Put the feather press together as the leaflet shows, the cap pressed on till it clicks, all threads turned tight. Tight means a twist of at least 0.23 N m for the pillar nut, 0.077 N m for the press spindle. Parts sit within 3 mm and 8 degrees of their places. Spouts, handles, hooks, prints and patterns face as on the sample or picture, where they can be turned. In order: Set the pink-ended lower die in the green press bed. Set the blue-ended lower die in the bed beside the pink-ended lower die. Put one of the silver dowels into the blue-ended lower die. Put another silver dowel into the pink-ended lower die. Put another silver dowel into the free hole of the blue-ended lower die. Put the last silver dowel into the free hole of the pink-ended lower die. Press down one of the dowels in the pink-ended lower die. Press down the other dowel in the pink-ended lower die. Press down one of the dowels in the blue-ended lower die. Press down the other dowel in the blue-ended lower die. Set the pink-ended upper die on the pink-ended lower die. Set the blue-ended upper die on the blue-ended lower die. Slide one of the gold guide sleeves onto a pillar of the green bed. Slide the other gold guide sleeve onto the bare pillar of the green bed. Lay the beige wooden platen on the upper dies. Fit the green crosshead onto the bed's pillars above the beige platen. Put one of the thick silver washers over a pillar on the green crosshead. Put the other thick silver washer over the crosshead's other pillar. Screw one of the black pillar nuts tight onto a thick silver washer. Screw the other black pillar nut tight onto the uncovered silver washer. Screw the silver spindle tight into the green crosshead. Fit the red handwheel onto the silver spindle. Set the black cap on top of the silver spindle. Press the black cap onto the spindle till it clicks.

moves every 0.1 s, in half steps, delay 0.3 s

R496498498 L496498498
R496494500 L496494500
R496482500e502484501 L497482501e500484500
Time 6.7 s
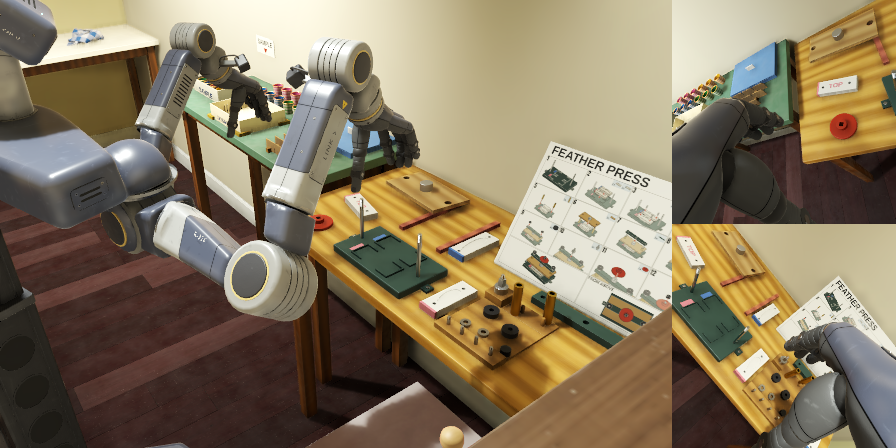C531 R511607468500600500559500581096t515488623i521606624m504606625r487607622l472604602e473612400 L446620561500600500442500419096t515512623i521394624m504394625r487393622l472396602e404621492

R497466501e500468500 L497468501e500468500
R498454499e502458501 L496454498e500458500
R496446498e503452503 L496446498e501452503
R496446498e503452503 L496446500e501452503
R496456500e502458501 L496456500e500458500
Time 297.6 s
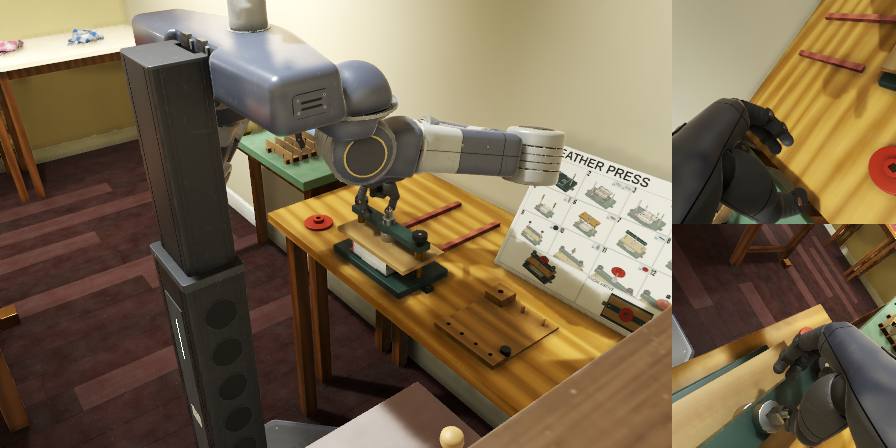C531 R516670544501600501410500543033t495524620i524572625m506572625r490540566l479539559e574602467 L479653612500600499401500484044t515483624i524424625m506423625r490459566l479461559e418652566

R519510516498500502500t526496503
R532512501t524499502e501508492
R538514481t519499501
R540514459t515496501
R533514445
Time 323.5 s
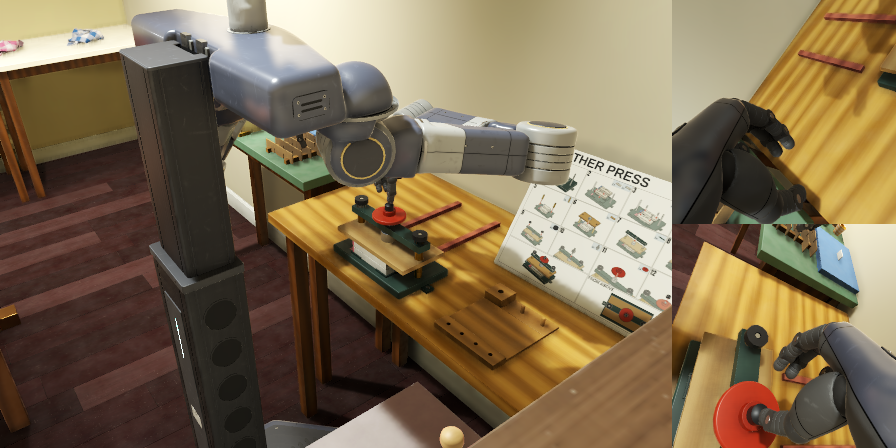C531 R523655548500600499475501597050t518514626i524578625m507579625r490541566l479539560e576595459 L480653612500600499401500484038t515480624i524427625m506427625r490460566l479461559e414650567

R572500438500520500500e499494403
R574502430500524500500e491496395
R571502424500526500500e481498394
R567502422500526500500e473492393
R563502419500526500500
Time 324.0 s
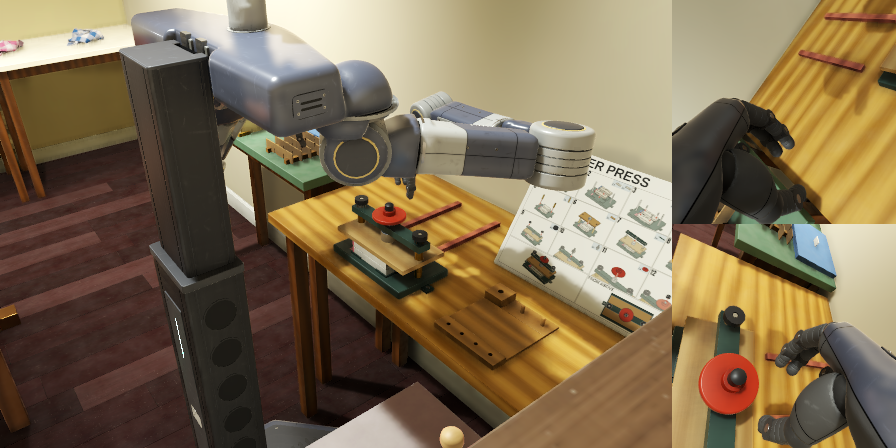C531 R537651537500600500489500599051t515514624i524580625m507580625r490541566l479539560e576593438 L479653612500600500401500484038t515480624i524427625m506427625r490460566l479461559e414650567

R562502417498528500500
R560502415498528500500
R556502415500528500500e442486410
R552502412500528500500e435482416
R550502410498526498500e431486424
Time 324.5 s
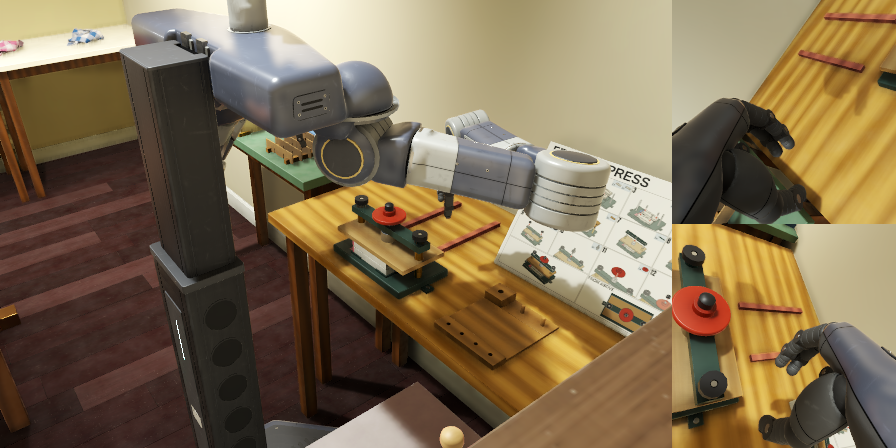C531 R555652515499600500514500599051t515514624i524580625m507580625r490541566l479539560e565591409 L479653611500600500401500484038t515480624i524427625m506427625r490460566l479461559e414650567

R546502408498526500500e424490427
R542502407500524500500e421488437
R534502413500522500500e422484447
R525500422498518500500
R515500439498514500500
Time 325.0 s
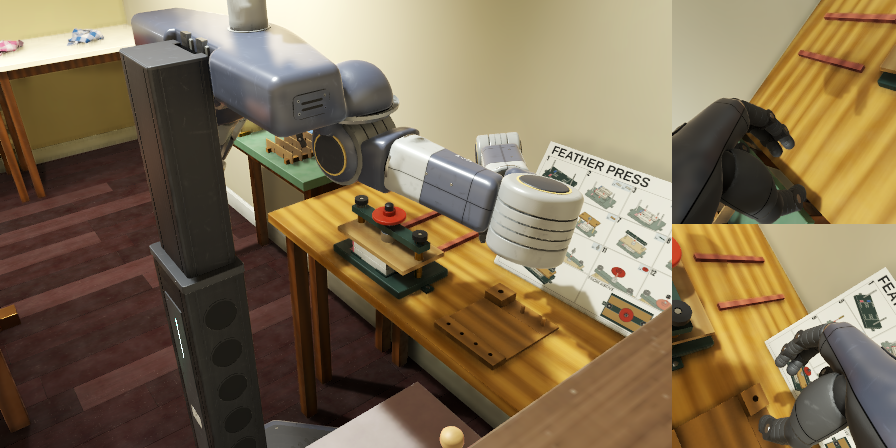C531 R569653491499600501539500592051t515514624i524580625m507580625r490541566l479539560e544588388 L479653611500600500401500484038t515480624i524427625m506427625r490460566l479461559e414650567

R508500459500508500500
R504500478500504500500
hold
hold
hold
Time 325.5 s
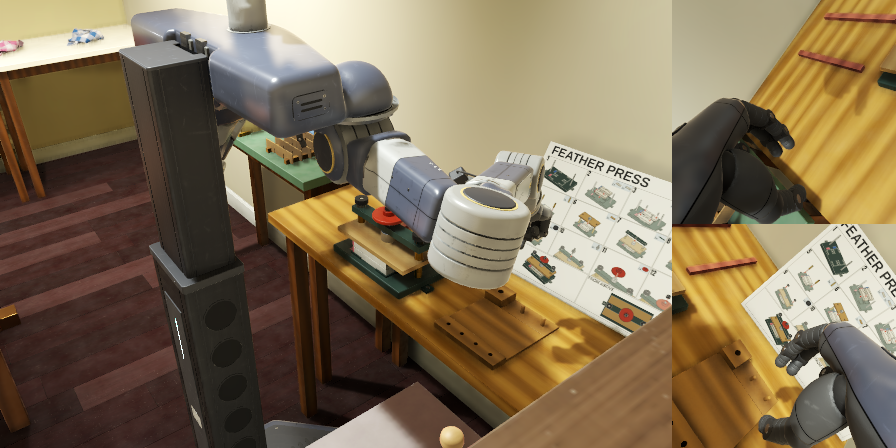C531 R575653474500600501551500586051t515514624i524580625m507580625r490541566l479539560e531586381 L479653611500600500401500484038t515480624i524427625m506427625r490460566l479461559e414650567

hold
hold
R496500500
hold
hold
hold
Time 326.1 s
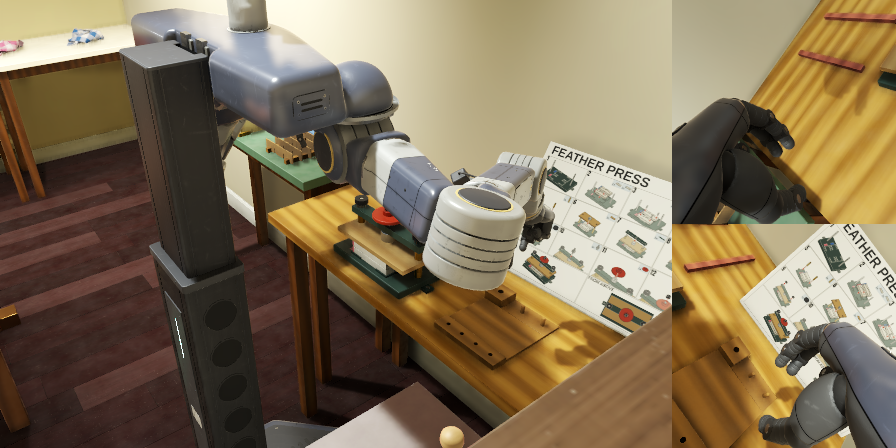C531 R575653474500600500551500586051t515514624i524580625m507580625r490541566l479539560e531586381 L479653611500600500401500484038t515480624i524427625m506427625r490460566l479461559e414650567

hold
hold
hold
hold
hold
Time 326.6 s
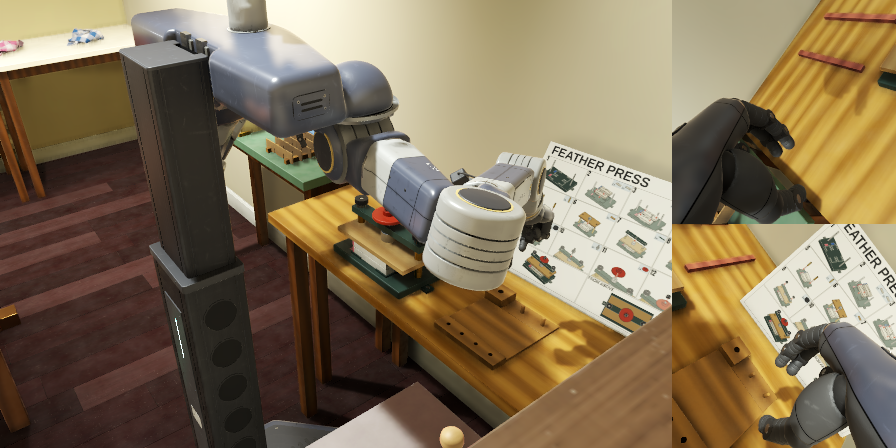C531 R575653474500600500551500586051t515514624i524580625m507580625r490541566l479539560e531586381 L480653611500600500401500484038t515480624i524427625m506427625r490460566l479461559e414650567

hold
hold
hold
hold
hold
